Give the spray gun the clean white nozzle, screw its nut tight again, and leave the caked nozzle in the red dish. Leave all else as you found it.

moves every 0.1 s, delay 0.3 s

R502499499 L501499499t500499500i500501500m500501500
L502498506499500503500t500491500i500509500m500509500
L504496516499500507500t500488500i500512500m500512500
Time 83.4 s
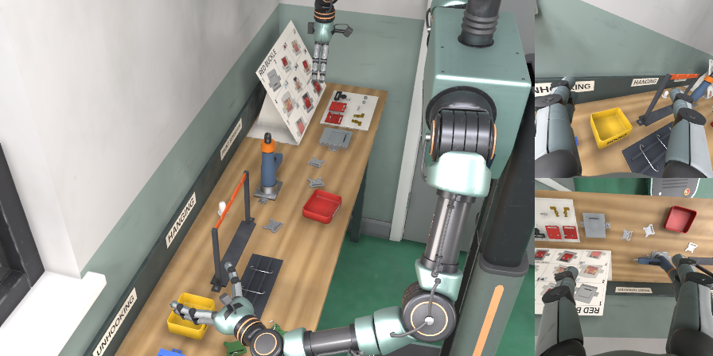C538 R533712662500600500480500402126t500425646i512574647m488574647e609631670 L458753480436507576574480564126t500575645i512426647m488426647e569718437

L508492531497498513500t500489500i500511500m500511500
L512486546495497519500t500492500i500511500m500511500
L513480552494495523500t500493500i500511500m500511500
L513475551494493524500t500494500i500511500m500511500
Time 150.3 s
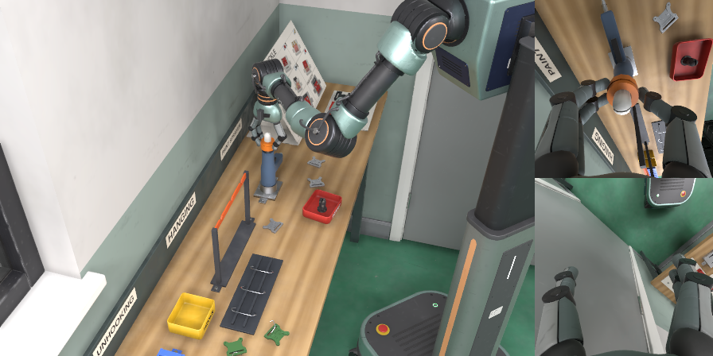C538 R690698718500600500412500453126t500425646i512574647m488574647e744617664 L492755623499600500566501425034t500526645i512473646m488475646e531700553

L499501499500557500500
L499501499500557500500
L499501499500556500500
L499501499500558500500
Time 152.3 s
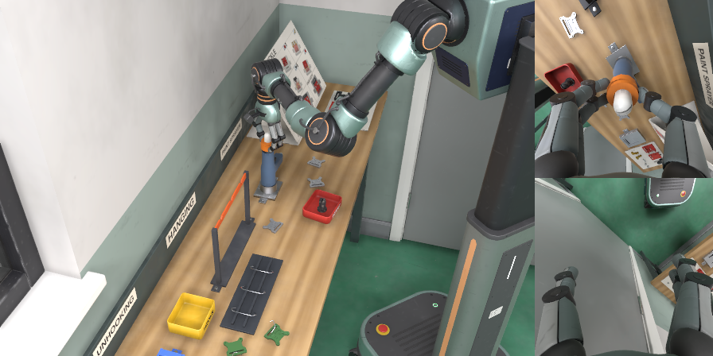C538 R690698718500600500412500453126t500425646i512574647m488574647e744617664 L492755624500600500437500577034t500526645i512473646m488475646e531701555

L500498497500474500500t500502500i500497500m500497500
L500499498500458500500t500503500i500496500m500496500
L500499498500449500500t500504500i500496500m500495500
L500499499501448500500t500504500
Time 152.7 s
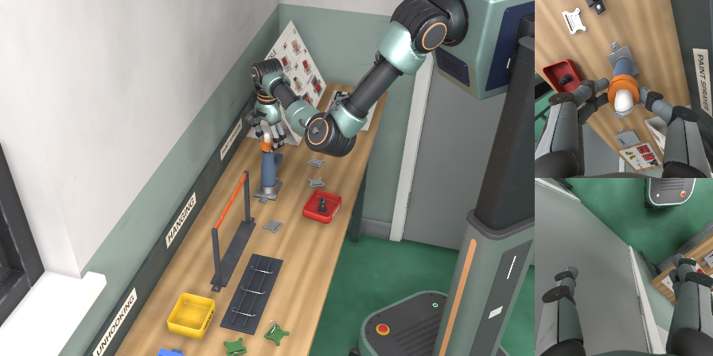C538 R690698718500600500412500453126t500425646i512574647m488574647e744617664 L492755624500600500423500564040t500530645i512471646m488473646e531700554

L500499499501447500500m500497500
L500499499500448500500i500499500
L500499499500446500500
L500500499500446500500
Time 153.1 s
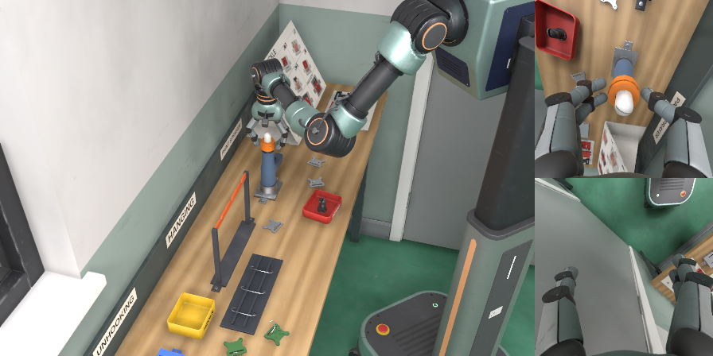C538 R690698718500600500412500453126t500425646i512574647m488574647e744617664 L492755623500600501400500495048t500533645i512468646m488468646e531700553

L500500499500447500500
L500499499500448500500
L500499499500447500500
L500499499500447500500
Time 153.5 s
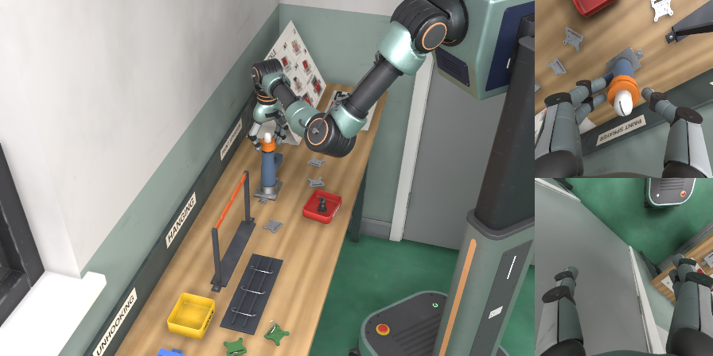C538 R690698718500600500412500453126t500425646i512574647m488574647e744617664 L492755623500600500432500427049t500534645i512467646m488467646e531700554

L500499499501448500500
L500499499501447500500
L500499499500447500500
L500499499500447499500
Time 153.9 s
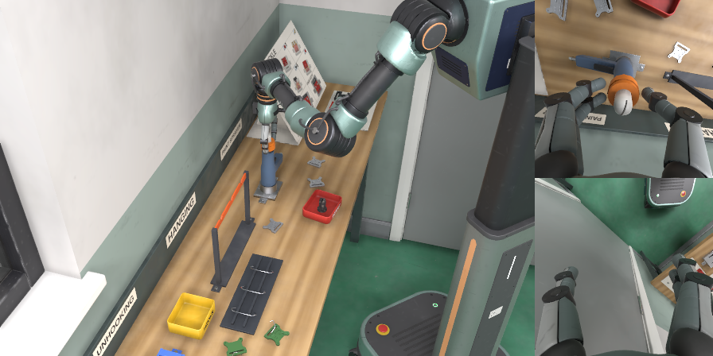C538 R690698718500600500412500453126t500425646i512574647m488574647e744617664 L492755623500600500502500400049t500534645i512467646m488467646e531700554

L500500499500447500500
L500500498500447500500
L501499499500447500500
L500499499500447500500
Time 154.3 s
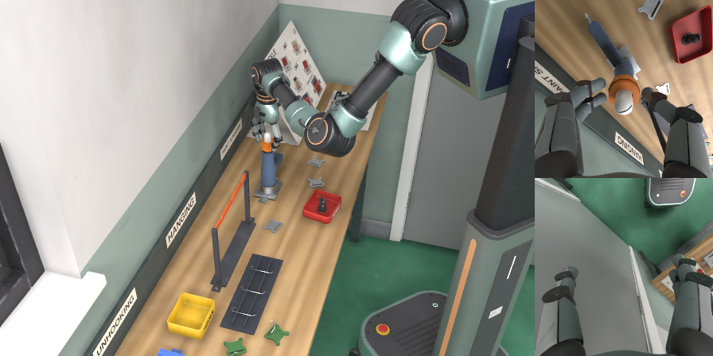C538 R690698718500600500412500453126t500425646i512574647m488574647e744617664 L492755623500600500572500430049t500534645i512467646m488467646e531700554

L500499499500448500500
L500499499500447500500
L500499499500446500500
L500500499500451500500
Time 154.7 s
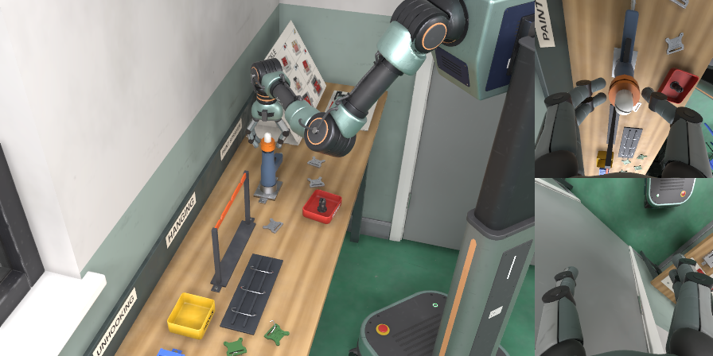C538 R690698718500600500412500453126t500425646i512574647m488574647e744617664 L492755623500600500600500499049t500534645i512467646m488467646e531700554

L501500498500469500500
L501499498500488500500
L500499499
hold
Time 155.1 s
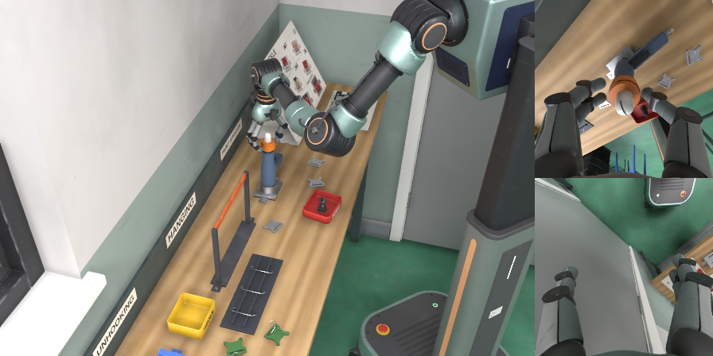C538 R690698718500600500412500453126t500425646i512574647m488574647e744617664 L492755623500600500580500560049t500534645i512467646m488467646e531700554

Lt500496500i500504500m500504500
Lt500488500i500512500m500511500
L500499499501502500500m500511500
L500499498501504500500t500498500i500501500m500501500
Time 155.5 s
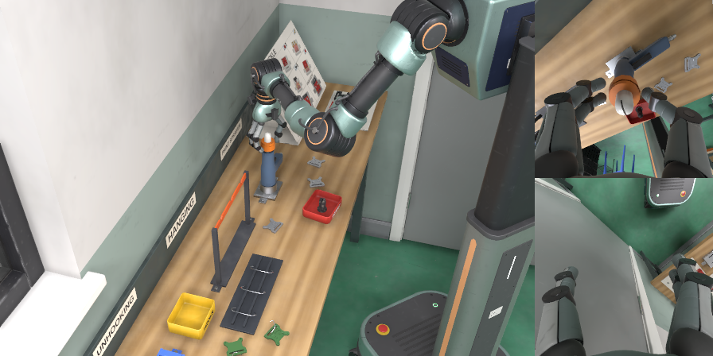C538 R690698718500600500412500453126t500425646i512574647m488574647e744617664 L492755623500600500579500561048t500533645i512468646m488468646e531700554

L500499498500505501500t500492497i500504498m500504498
L500500498500509500500t500483493i500510496m500510496
L500500499500517500500t500478492i500514495m500514496
L499499498500533500500t500480493
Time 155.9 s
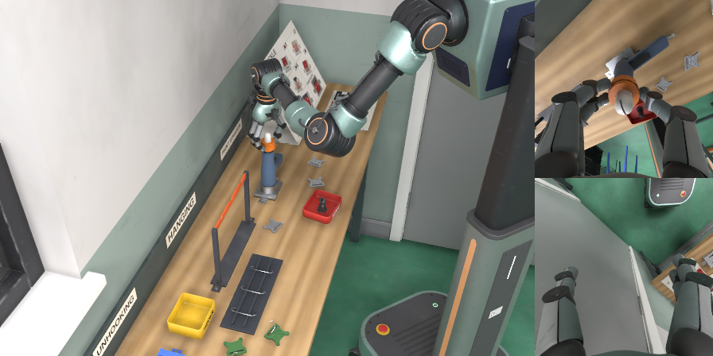C538 R690698718500600500412500453126t500425646i512574647m488574647e744617664 L492755624500600500582500558037t500528646i512474646m488474646e531700554

L499498498500547500500t500478493i500516496m500516496
L499499498500555500500
L499499498500557500500t500478492
L499499498500555500500
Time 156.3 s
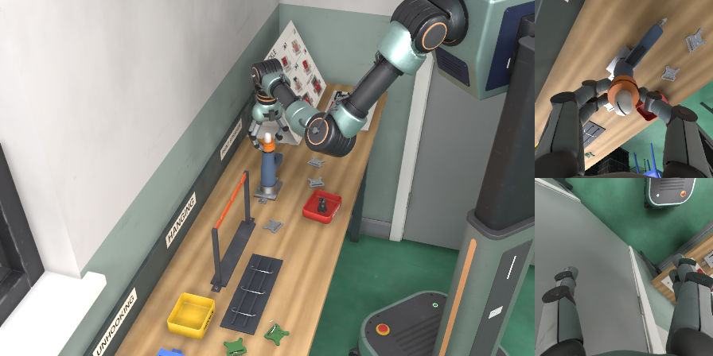C538 R690698718500600500412500453126t500425646i512574647m488574647e744617664 L492755624500600500596500527034t500527645i512475646m488475646e531700554

L499499499501556500500
L499499499501556500500
L499499499500556500500
L499499499500557500500
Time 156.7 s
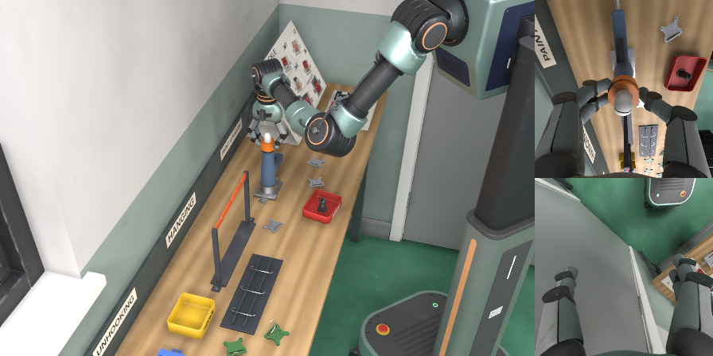C538 R690698718500600500412500453126t500425646i512574647m488574647e744617664 L492755623500600500580500440034t500527645i512476646m488475646e531700554

L499499499500557500500
L500499499500556500500
L500499499500556501500
L500499499501556500500
